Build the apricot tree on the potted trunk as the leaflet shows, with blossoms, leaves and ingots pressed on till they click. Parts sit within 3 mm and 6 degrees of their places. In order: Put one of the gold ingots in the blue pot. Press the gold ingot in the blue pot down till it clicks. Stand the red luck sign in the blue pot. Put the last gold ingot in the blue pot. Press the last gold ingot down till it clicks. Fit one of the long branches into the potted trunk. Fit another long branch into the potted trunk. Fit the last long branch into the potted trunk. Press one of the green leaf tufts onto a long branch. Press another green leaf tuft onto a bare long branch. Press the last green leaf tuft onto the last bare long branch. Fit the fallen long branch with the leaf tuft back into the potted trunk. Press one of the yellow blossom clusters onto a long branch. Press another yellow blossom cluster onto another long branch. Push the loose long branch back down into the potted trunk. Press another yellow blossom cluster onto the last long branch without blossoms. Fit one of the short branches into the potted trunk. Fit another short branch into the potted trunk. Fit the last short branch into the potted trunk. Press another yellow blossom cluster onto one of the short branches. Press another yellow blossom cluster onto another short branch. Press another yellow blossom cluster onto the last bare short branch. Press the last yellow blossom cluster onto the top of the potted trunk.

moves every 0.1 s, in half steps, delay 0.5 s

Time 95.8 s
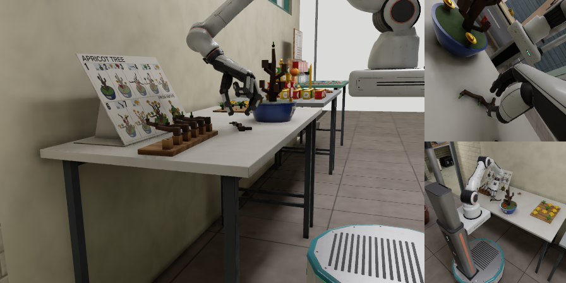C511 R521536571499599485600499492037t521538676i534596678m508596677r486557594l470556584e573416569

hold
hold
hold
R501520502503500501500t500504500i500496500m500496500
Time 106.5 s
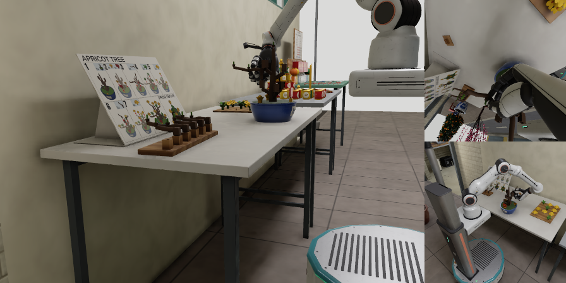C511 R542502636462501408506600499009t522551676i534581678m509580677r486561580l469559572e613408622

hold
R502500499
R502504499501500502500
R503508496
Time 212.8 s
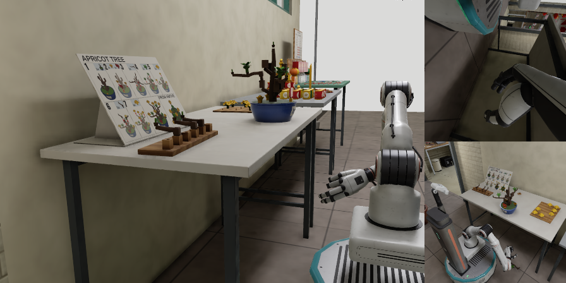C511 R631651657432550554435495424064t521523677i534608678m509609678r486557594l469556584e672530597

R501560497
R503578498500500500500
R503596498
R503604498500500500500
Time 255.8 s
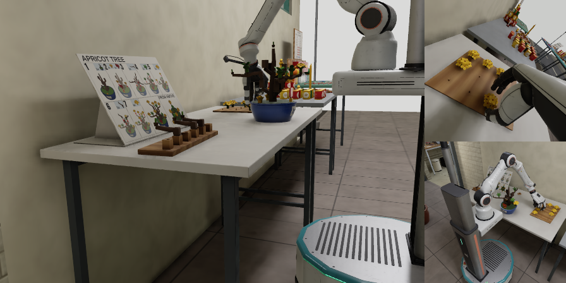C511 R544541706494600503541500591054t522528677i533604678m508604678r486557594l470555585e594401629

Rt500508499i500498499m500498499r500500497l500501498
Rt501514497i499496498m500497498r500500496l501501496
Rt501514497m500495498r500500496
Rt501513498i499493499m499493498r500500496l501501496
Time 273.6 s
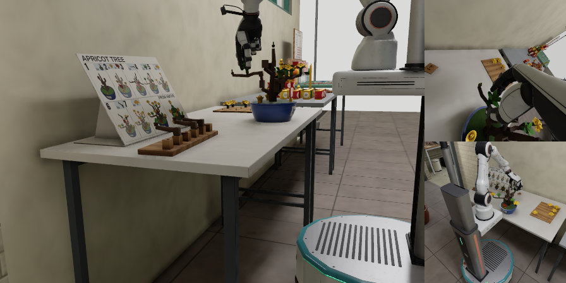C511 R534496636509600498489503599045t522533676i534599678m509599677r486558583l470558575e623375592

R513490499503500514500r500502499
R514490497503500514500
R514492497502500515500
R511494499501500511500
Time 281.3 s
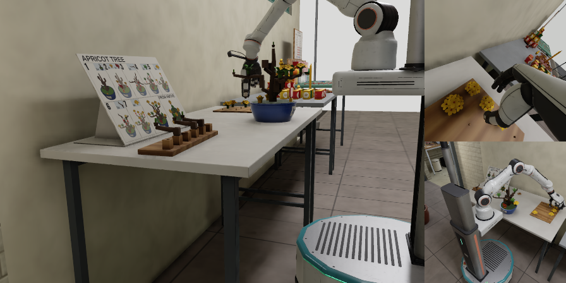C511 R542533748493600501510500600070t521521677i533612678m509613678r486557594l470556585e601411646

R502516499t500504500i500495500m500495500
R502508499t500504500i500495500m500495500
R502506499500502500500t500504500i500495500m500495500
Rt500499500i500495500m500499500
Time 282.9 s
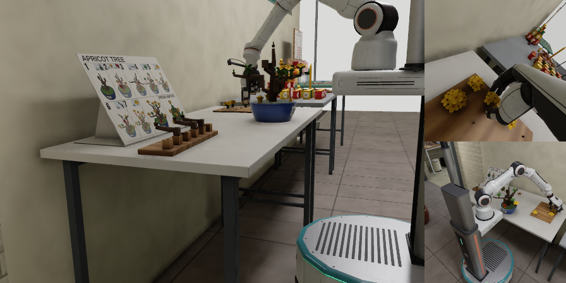C511 R542541747493600501511500599045t522533676i534599678m509599678r487557586l470557578e599416649

R481438410499490498500
R483444404496490497500r499502499
R483448400496488497500
R482452400497488499500
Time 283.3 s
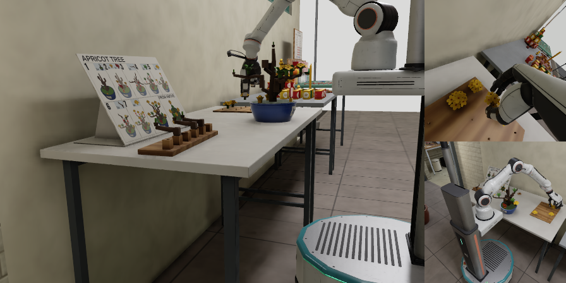C511 R540528741493600501507500600044t522533676i534599678m509599678r486558581l469559574e602405642

R482454398497490499500
R481456396496492497500
R478456395496492497500
R479458397496490497500
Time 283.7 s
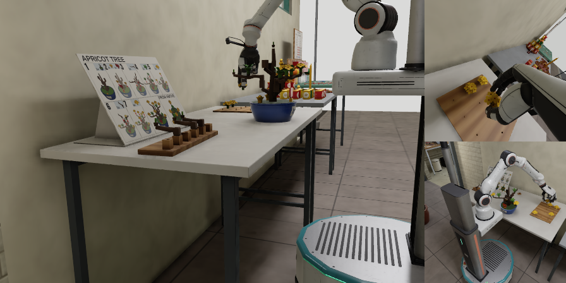C511 R536515720494600501499499600044t522533676i534599678m509599678r485560580l469559573e606392628

R480458399496490497500
R479458397495492498500
R481460396495492498500
R481460396496492497500
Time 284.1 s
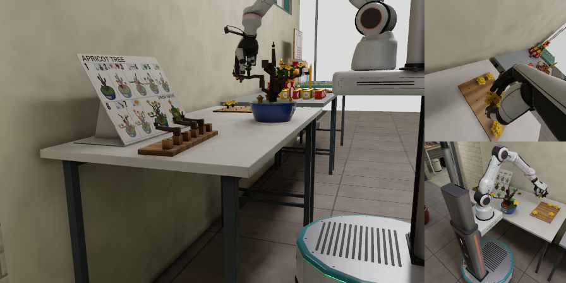C511 R531506698494600500492499600044t522533676i534599678m509599678r485560580l469559573e611384614

R482460398497494499500
R481458396497494499500
R481460401496492497500
R482462407
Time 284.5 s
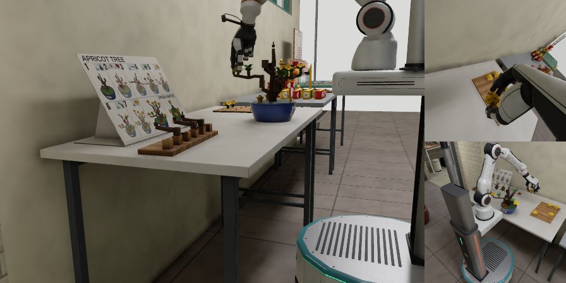C511 R527497675495600499486500599044t522533676i534599678m509599678r485560580l469559573e618378603

R487472427495494498500
R491482455
R495490480497498499500
hold
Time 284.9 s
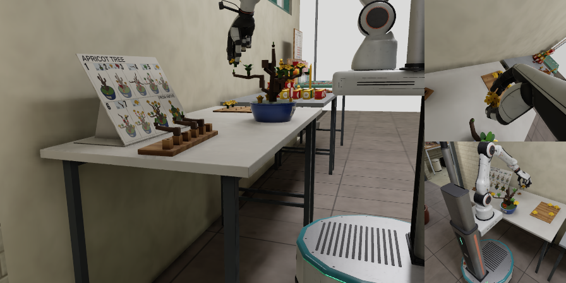C511 R522488653495600499481500598044t522533676i534599678m509599678r485560580l469559573e624375595

hold
hold
hold
hold
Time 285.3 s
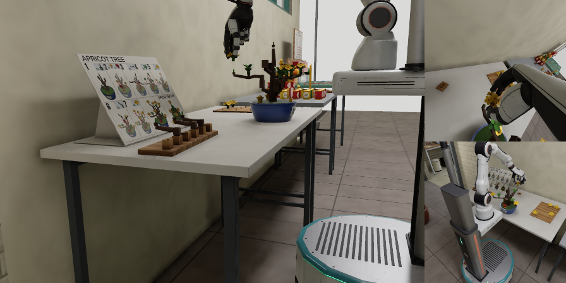C511 R520483641496600498479501598044t522533676i534599678m509599678r485560580l469559573e626375592

hold
hold
R504512503
R505528502501500502500
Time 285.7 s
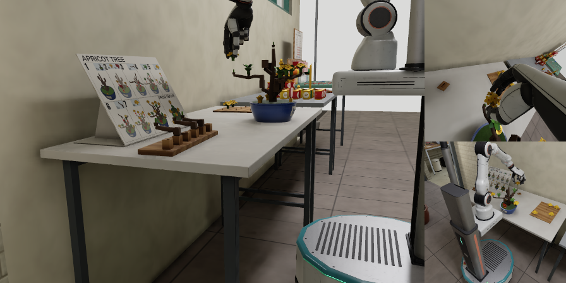C511 R520483641496600497479502598044t522533676i534599678m509599678r485560580l469559573e626375593

R504534500
R503530498
R503526498
R502520499501498502500
R503510501
hold
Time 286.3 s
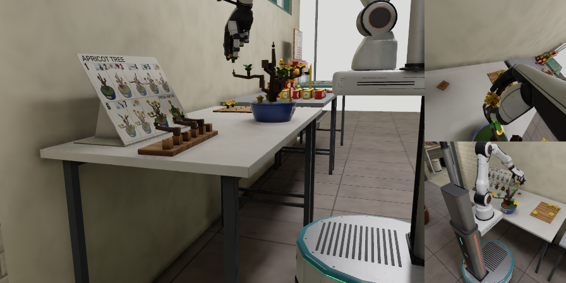C511 R520488641496600498479501598044t522533676i534599678m509599678r485560580l469559573e624375593

hold
hold
R502508499t503527493i498486496r500501499
R502518499
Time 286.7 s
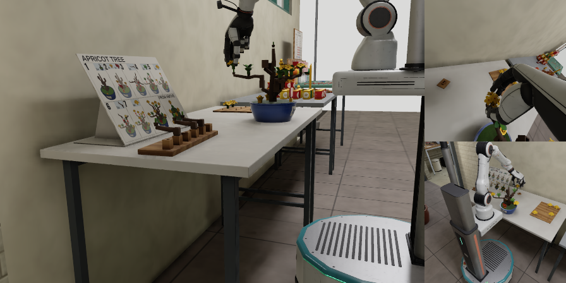C511 R520493641495600498478501598044t522533676i534599678m509599678r485560580l469559573e622376593

R504524500
R504522500
hold
hold
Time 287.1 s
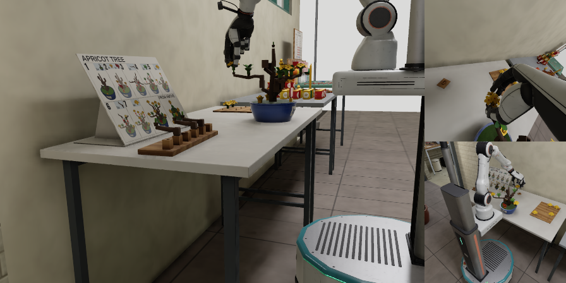C511 R521495641495600498478501598044t522533676i534598678m509599678r485561580l469559573e622376593

R506500499
R506490499
R504490500
hold
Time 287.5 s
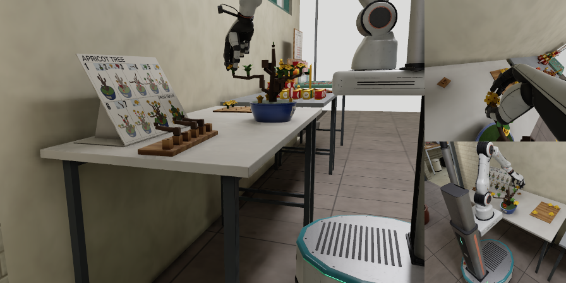C511 R520497641495600498478501597044t523534676i534599678m509599677r486561580l469559573e620376594

hold
Rt501520496i498489498m500490497
Rt500507499i499496499m500497499
Rt500499500i500501500m500501500
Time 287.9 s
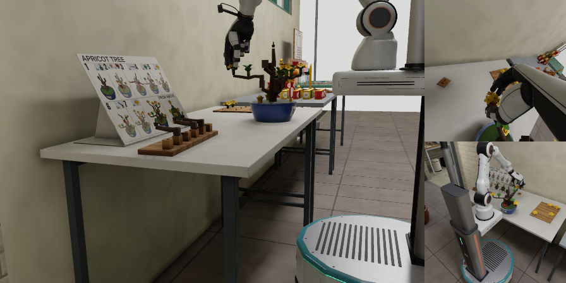C511 R521495641495600498478501597044t523534676i534599678m509599678r486561580l469559573e621376593

Rt500499500
Rt500499500i500502500m500502500
Rt500498500i500502500m500502500
Rt500495500i500506500m500507500r500499502l500499502
Rt499494500i500506500r500498506l500500504
Rr500498505l500498504
Rt499498500r500498509l501497508
hold
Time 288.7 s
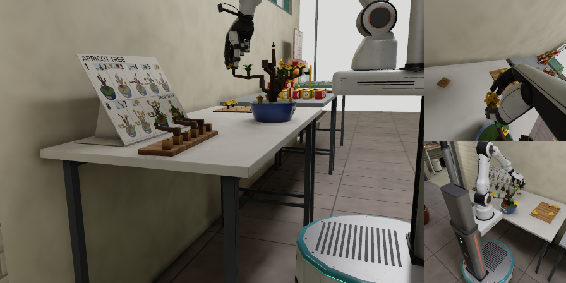C511 R521495641495600498478501598050t523531677i534602678m509602678r486561580l469559573e621376593

Rr500499507l501499505
Rr500500503l501500503
Rr500500502
Rr500500501
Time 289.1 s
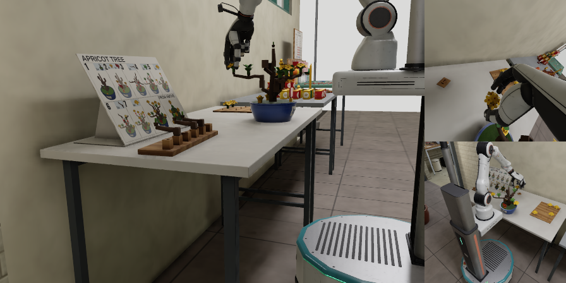C511 R521495641495600498478501598061t522525677i534608678m509608678r486558586l469557578e621376593

R503496501
R503484501
R503468501
R500458500
R494456497
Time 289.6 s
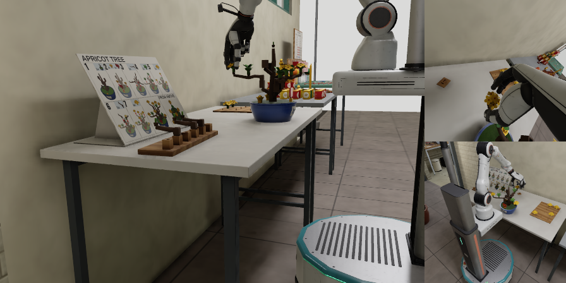C511 R521495641495600498478501598062t522525677i534608678m509608678r486557593l470555584e621376593

R478472489
R463490484
R462502482
R471502484
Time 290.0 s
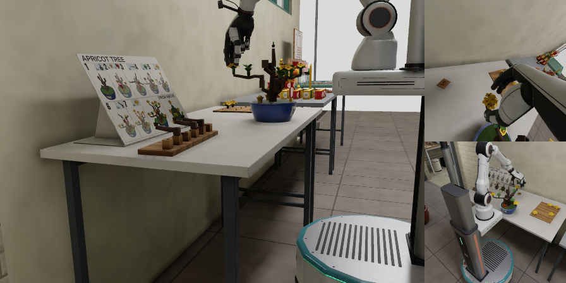C511 R521490641495600498478501598062t522525677i534608678m509608678r486557594l470555584e624375593

R484502493
hold
hold
hold
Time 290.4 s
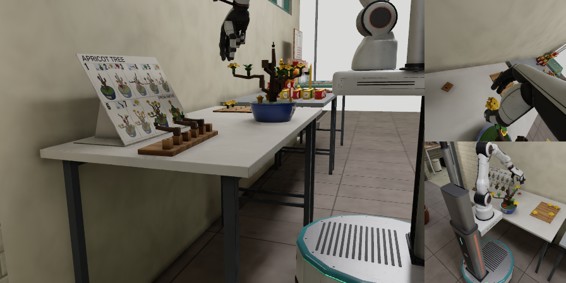C511 R513486638496600498478501598062t522525677i534608678m509608678r486557594l470555584e620376593

hold
R500498491500496500500t500503500i500497500m500497500
R494496478502490499500t500508500i500492500m500492500
R489496460501480497500t500502500i500497500m500497500
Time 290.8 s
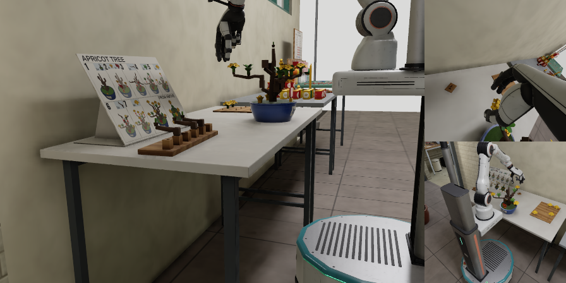C511 R512487637495600498478501598062t522525677i534608678m509608678r486557594l470555584e618377593

R483496445501472497500t500510499i499496500m500496499r500500499l500500499
R482498435501468497500t499501500m500498500r500500501l500500501
R479498427499466498500t499503500i500495500m500496500
R479498422499464498500t500502500i500496500m500496500r500500501l501500501
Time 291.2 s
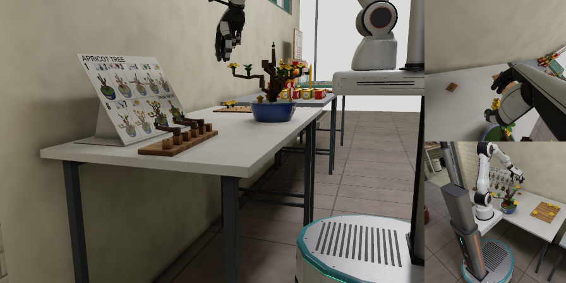C511 R511486635496600499475500597055t522528677i534604678m509604678r486557594l470555584e619377592

R479498422501462497500i500496500m500496500
R479500422502462499500t500503500
R479500422500462500500t501511498i499494499m500495499r500500498l500500498
R482500423499464498500t500500501i500499500m500499500r500500499l500500499
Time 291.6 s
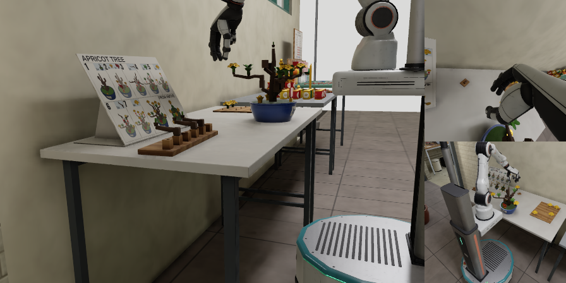C511 R506486618499600499450500586045t521533676i534599678m509599678r486557594l469555585e620376590

R482500423499464498500t500505499i500497499m500497499r500500499
R481502421499462498500t499496501i501502501m500502501r500500501l500500501
R479502422500462500500
R478502425500464500500
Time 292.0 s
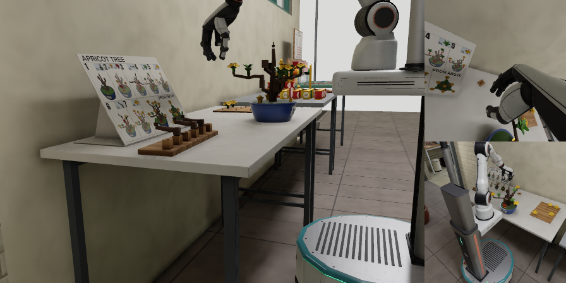C511 R501487603501600501429500571036t522538676i533595678m509595677r486557594l470555585e620376587

R479502422500464500500
R479502422500462500500
R479502422500462500500
R479502427500464500500
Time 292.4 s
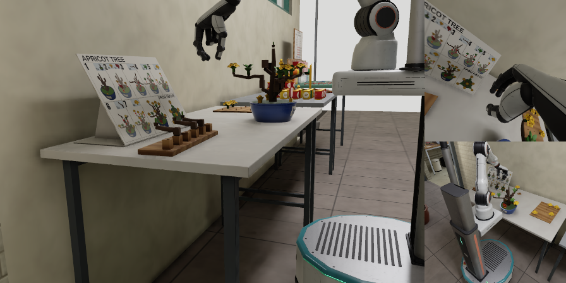C511 R497487586502600504412500548035t521539676i534595678m509595678r486557594l469555585e619377585

R480500428500464500500
R480502428501462502500
R479506427499462503500
R480512428498464501500
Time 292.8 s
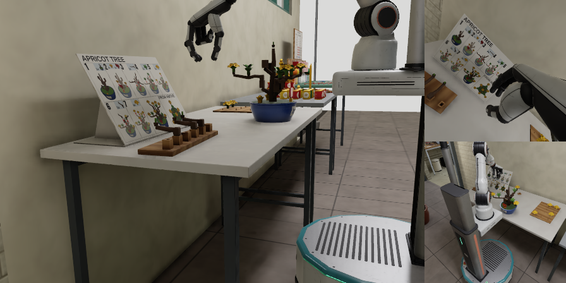C511 R492488569502600507402501521037t521538676i534596678m509596678r486557594l469555585e615378582

R480516431501464502500
R479520429501462502500
R480524428499462503500
R480528431499464503500
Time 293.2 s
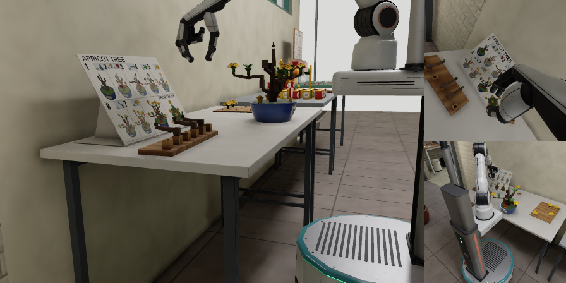C511 R487489552500600510400501493037t521537676i534595678m509596678r486557594l469555585e610381578

R480532431499464503500
R479536429499462503500
R478536432499462503500
R478538432497464504500
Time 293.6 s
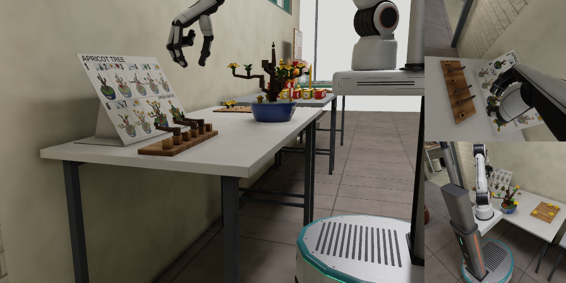C511 R482494536497599512406501465037t521537676i534595678m509596678r486557594l469555585e602385574

R479538434497464504500
R477542435497462504500
R475544436497462504500
R477548439497464504500
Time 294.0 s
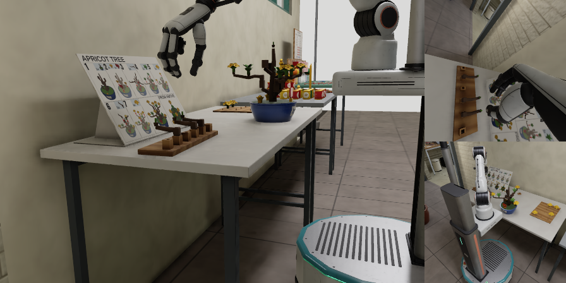C511 R477502521493599513420502440037t521537676i534595678m509596678r486557594l469555585e593393569

R479548443497464504500
R478548448497466504500
R480544456497470504500
R486534471497478502500
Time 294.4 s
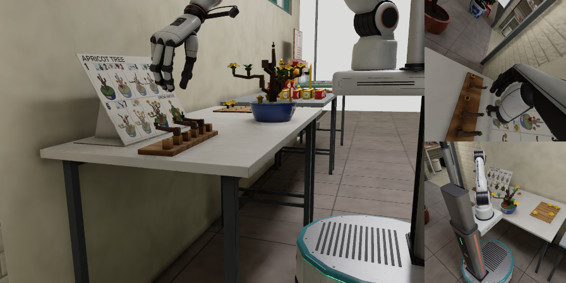C511 R471512506487599511440502420037t521537676i534595678m509596678r486557594l469555585e582404563

R492522486497486502500
R496508497
R500500500
hold
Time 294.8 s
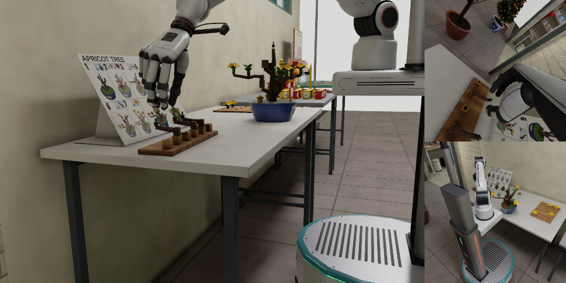C511 R466522495483598509463502407037t521537676i534595678m509596678r486557594l469555585e573419559

hold
R505516502t500503500i500496500m500497500
R508534502499502498500t500505500i500494500m500495500
R509540504498502497500i500494500m500495500
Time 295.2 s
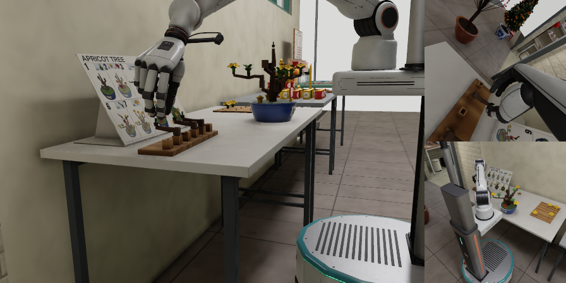C511 R465526492482598507468501405037t521537676i534595678m509596678r486557594l469555585e571424558

R506528503t500504500i500493500m500495500
R505522502t500503500i500494500m500495500
R504516500t500503500i500493500m500495500
R503510501t500504500i500493499m500495500
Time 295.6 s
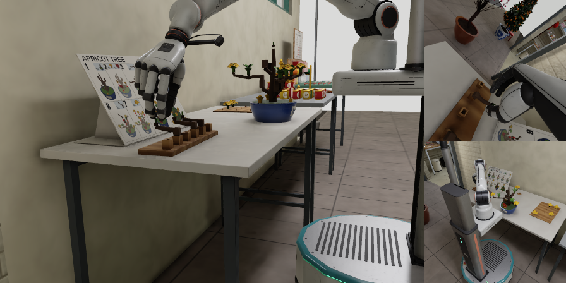C511 R465530492483598507468501405032t521540676i534592678m509593678r486557594l469555585e570426558

R503506501t500504500i500493499m500495500
Rt500504500i500496500m500495500
Rt500504500i499500500m500495500
Rt500499500m500495500
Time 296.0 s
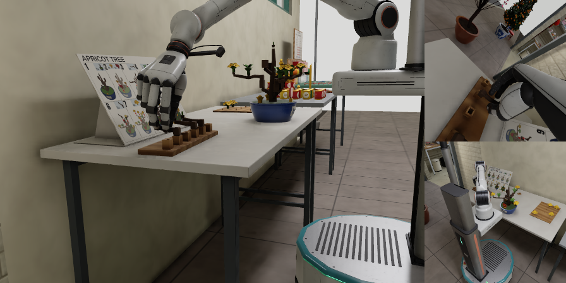C511 R466536493484599506467500405020t522544676i534584679m509587678r486557594l469555585e569428558

Rm500495500
Rt500504499i500495499m500499499r500500499
Rt501510498i499493499m500497498r500500496l501501497
Rt501515497i499492498m500495497l501501496
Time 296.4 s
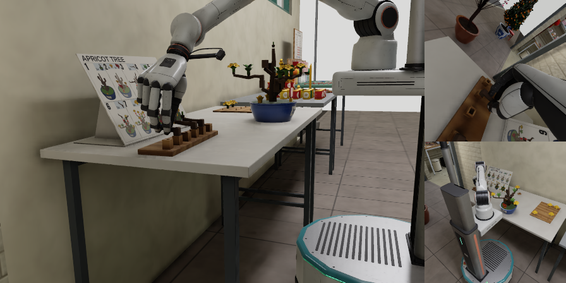C511 R466537492484598506467500405011t521548677i534581679m509581678r486557594l469555585e569429557

Rt501513496m500494497r500500496
Rt501513496i498491497m499493497r500500496l501501496
Rr500500496
Rr500501496l501501497
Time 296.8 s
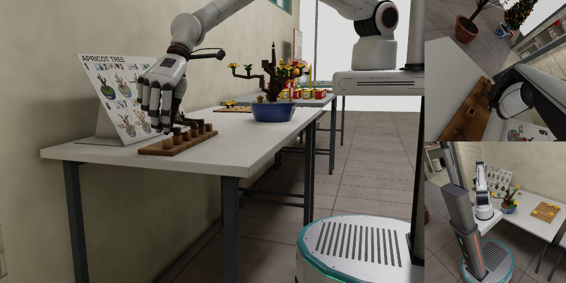C511 R466537492484598506467500405010t521548677i534580679m509579678r486557593l470556584e569429557

Rm500494497r500501496l500501497
hold
Rr499501496l500501497
hold
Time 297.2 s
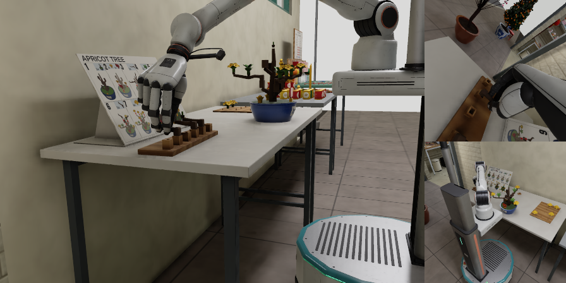C511 R466537492484599506467500405008t521549677i534579679m509578678r486557587l470557579e569429558

Rr499501497l500501497
R504496503
Rr500502498
hold
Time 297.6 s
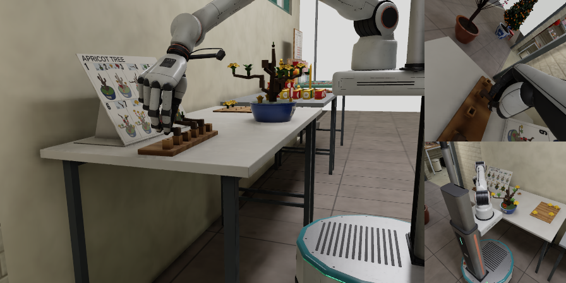C511 R466537492484599506467500405008t521549677i534579679m509578678r486558582l470559575e569429558

hold
R501480502t502520494i498488496m499492496r500501500
R501464502t503525492i497485495m499489495
R504450503500502500500t503526491i497486494
